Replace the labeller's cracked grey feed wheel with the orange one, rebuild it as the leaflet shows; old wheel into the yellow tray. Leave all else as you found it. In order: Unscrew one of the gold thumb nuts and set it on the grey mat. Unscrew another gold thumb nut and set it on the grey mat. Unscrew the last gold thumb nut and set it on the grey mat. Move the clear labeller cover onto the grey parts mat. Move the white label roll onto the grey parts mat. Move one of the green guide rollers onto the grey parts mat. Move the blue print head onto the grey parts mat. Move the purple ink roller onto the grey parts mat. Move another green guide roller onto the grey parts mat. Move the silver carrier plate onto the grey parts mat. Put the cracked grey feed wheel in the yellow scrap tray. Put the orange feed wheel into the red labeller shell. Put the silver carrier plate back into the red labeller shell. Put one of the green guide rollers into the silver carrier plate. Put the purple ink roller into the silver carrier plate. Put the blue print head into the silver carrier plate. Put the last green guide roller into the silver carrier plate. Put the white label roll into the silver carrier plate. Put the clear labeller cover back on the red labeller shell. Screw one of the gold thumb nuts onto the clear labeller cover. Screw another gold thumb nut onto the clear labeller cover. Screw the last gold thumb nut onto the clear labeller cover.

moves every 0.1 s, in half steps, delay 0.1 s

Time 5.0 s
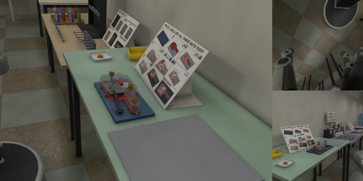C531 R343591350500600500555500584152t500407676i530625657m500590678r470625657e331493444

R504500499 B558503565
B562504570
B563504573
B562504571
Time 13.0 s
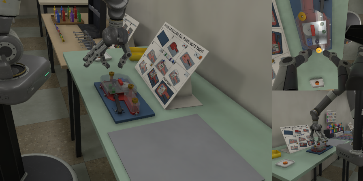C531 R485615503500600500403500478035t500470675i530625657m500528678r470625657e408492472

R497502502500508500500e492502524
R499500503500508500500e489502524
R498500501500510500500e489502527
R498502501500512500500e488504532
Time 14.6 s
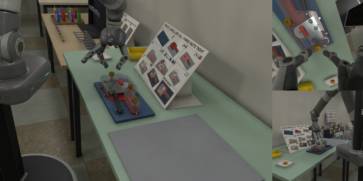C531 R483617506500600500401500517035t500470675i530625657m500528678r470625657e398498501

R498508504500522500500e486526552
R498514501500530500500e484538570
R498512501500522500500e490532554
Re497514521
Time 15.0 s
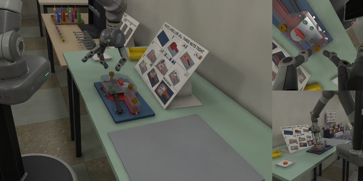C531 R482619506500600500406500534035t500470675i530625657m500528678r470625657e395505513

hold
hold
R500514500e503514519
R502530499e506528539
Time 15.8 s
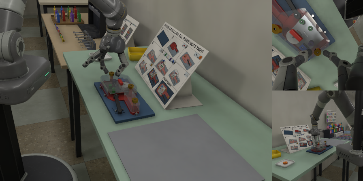C531 R483626506500600500406500534035t500470675i530625657m500528678r470625657e397511521

hold
R497500499t500507500m500495500
R497498499t500509500e492508510
R498498501t500506500e493510512
Rt500504500m500495500e498502504
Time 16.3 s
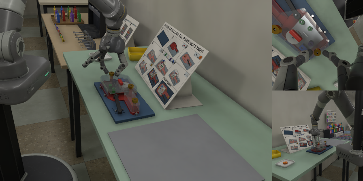C531 R482626506500600500406500534026t500475675i530625657m500524678r470625657e395513523

Rt500498500m500495500
Rt500501500m500499500
Rt500503499i500498502m500496498r500498502
Rt500508498i500493506m500492497r500493506
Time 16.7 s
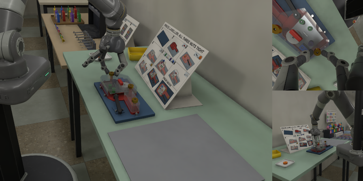C531 R482626506500600500406500534023t500475676i530625657m500521678r470625657e396512522

Rt500509497m500489496
Ri500493506r500493506
Rt500509497i500492506m500488496r500492506
Ri500492506r500492506
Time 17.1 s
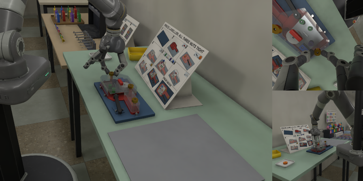C531 R483626506500600500406500534020t500477675i530617664m500521677r470617664e396512523

Ri500502498r500502498
Ri500505496r500505496
hold
Ri500505496r500505496
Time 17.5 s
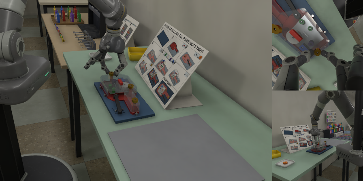C531 R482626506500600500406500534020t500477675i530618663m500520677r470618663e396512522

Ri500505496r500505496
Ri500505496r500505496
Ri500505496r500505496
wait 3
R499498498500450500500i500502498r500502498
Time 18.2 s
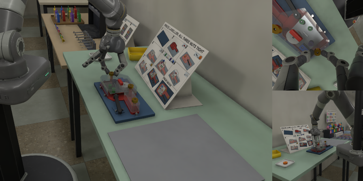C531 R482626506500600500406500534020t500477675i530625657m500520677r470624657e396512522

R499498498500402500500
R501498497500386500500
R502498499500384500500
R500498500500386500500
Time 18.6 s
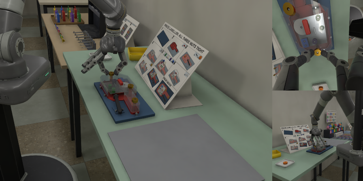C531 R482626506500600500407500463020t500477675i530625657m500520677r470625657e400502508

R502498499502386499500
R500498500502386499500
R500498500500386500500
R500498500500388500500
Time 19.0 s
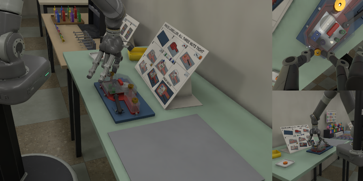C531 R482626506500600500470500405020t500477675i530625657m500520678r470625657e404497495

R500498500500392500500
R502498499500394500500
R502498499500396500500
R500498500500396500500
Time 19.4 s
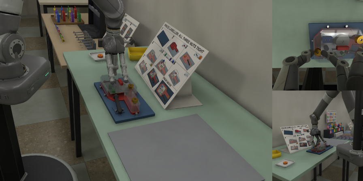C531 R483626506500600500552500415020t500477675i530625657m500520678r470625657e407495488

R499498498500396500500
R499500498501398502500
R500500500501400502500e506498491
R500498500500400500500
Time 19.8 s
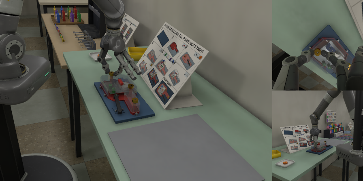C531 R483626506500600500598500479020t500477675i530625657m500520678r470625657e409494484

R500498500500400500500
R500500500500400500500
R500500500500402500500
R500498500500402500500
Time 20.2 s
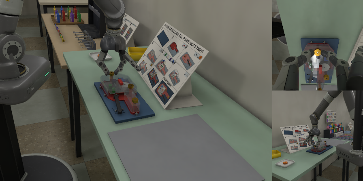C531 R483626506500600500584500554020t500477675i530625657m500521678r470625657e410494481

R500500500500400500500
R500500500500400500500
R500498500500402500500
R500500500500402500500e502500496
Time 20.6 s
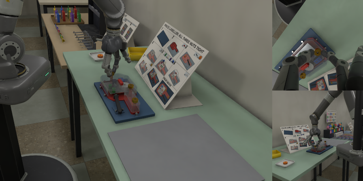C531 R483625506500600500522500597020t500477675i530625657m500521678r470625657e411494478

R500500500500400500500
R498500501500400500500
R499500498500402500500
R499500498500402500500
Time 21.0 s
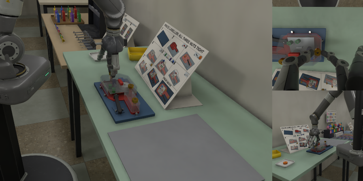C531 R483626506500600500447500585020t500478675i530625657m500521678r470625657e412493476

R500500500500400500500
R500500500498416501500
R499500498500448500500
R500500500500470500500
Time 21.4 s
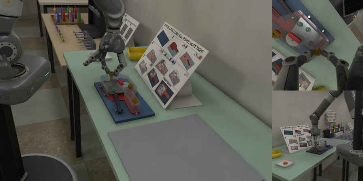C531 R483626506500600500406500533020t500478675i530625657m500521678r470625657e413493475

R500500500500476500500
R500500500500478500500
R500500500500478500500
R500500500500478500500
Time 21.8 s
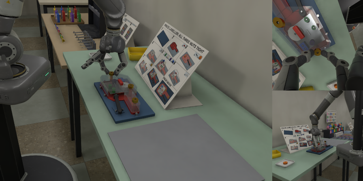C531 R482625506500600500401500515020t500478675i530625657m500521678r470625657e413493474

R500500500500478500500
R500500500500476500500
R499500498500476500500
R500500500500484500500e505500490
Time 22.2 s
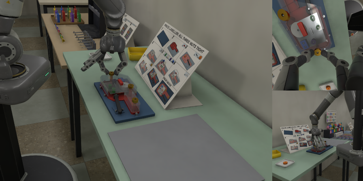C531 R482625506500600500400500496020t500478675i530625657m500521678r470625657e413493474

R500500500500494500500
hold
hold
hold
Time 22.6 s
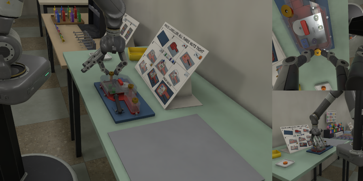C531 R482625506500600500400500491020t500478675i530625657m500521678r470625657e414493472

Rt500504499i500501499m500494498r500501499
R500500500500504500500t500499500i500501500m500499500r500501500
R500500500500506500500t500498500m500501500
R500500500500510500500t500497500m500503500
R500500500500522500500t500496500i500501499m500504500r500501499
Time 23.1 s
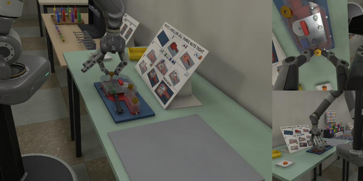C531 R482625506500600500400500495023t500476676i530624658m500522678r470624658e414493473

R500500500500540500500t500495500m500505500
R500498500500564500500
R502496499500586500500t500497500m500503500
R500498500500594500500
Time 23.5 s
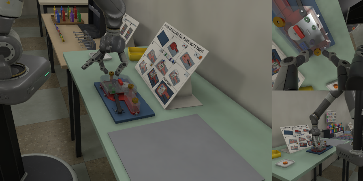C531 R483625506500600500406500534032t500471676i530623658m500527678r470623658e413493473

R500500500500596500500
R500500500500596500500t500499500
R499500498500596500500
R499500498500596500500
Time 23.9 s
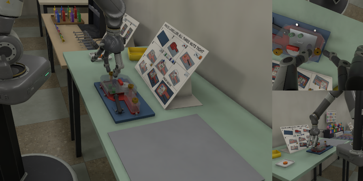C531 R483625506500600500455500589034t500470676i530623658m500528678r470623658e413493475

R500498500500596500500
R500498500500598500500
R500500500500596500500
R500500500500596500500
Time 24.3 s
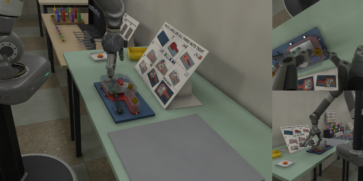C531 R483625506500600500528500596035t500470676i530623658m500528678r470623658e412493476

R500500500500596500500e494500513
R500500500500596500500
R498500501500596500500
R499500498500596500500
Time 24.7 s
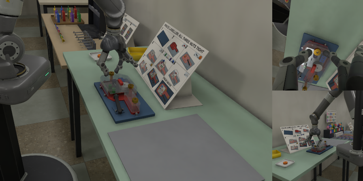C531 R483625506500600500586500550035t500470676i530623658m500528678r470623658e411493478

R499500498500596500500
R500500500500598500500
R500500500500600500500
R500500500500600500500
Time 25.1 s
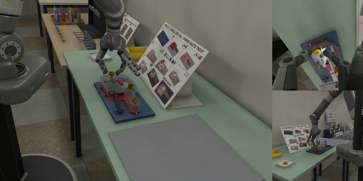C531 R483625506500600500597500476035t500470676i530623658m500528678r470623658e410494480

R500500500500600500500e491502515
R500500500500600500500
R498500501499600498500
R500500500499600498500
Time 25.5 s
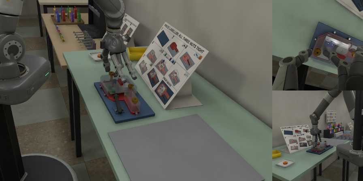C531 R483625506500600500552500414035t500470676i530623658m500528678r470623658e409494483

R500500500500600500500
R500500500500600500500
R500500500500600500500e491504523
R500500500500600500500
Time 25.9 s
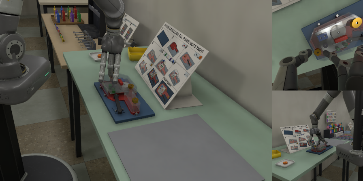C531 R483625506500600500476500403035t500470676i530623658m500528678r470623658e407495487

R501500502500602500500
R500500500500604500500
R499500498500606500500
R500500500500608500500
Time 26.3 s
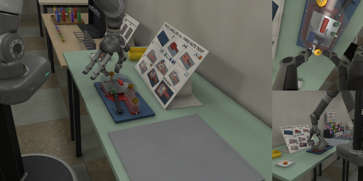C531 R483625506500600500413500451035t500470676i530623658m500528678r470623658e405496492

R500500500500590500500
R500502500498568501500e485516543
R499502498498556501500e474532577
R500500500500552500500e465550604
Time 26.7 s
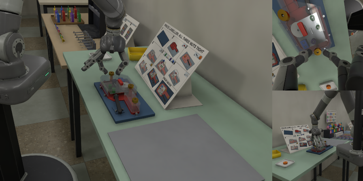C531 R483625506500600500401500513035t500470676i530623658m500528678r470623658e401500504

R499498503500536500500e473544580
hold
hold
hold
